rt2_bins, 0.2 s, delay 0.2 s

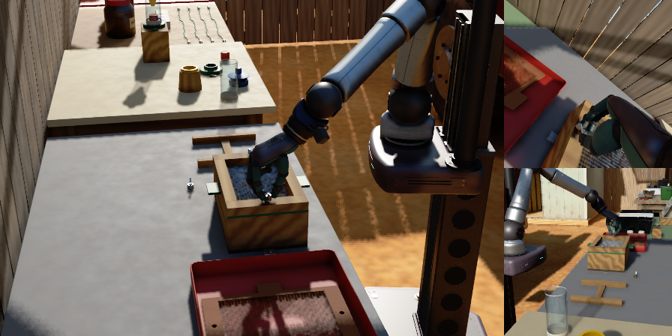R 428 415 138, 5 1 -100, 98 20 5, 8, tips 15 31 124, 24 56 126, 6 53 125, -10 43 56, -22 41 51. Base. Camera 399 1802 870, 4 -90 -44, -100 -4 0

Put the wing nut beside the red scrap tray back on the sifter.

0 129 128 128 128 128 128 156 128 117 127 127 140 127 128 142 128 128 126 132 127 128 129 128 128 128
